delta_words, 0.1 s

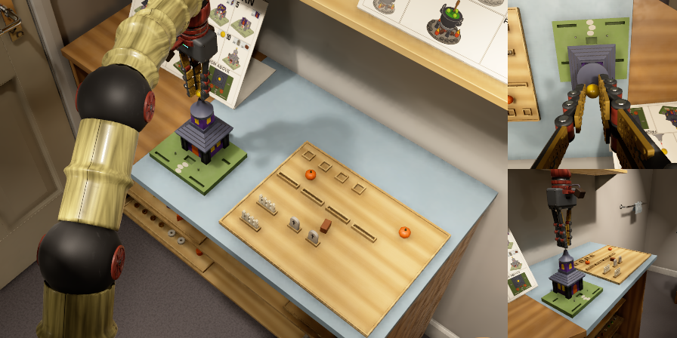R -130 1078 1053, 0 100 1, -76 0 65, 17. Base. Camera 1305, 0 80 61, 100 0 0

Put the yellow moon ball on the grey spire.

R down 4 away 1 tipaway 0 close 4
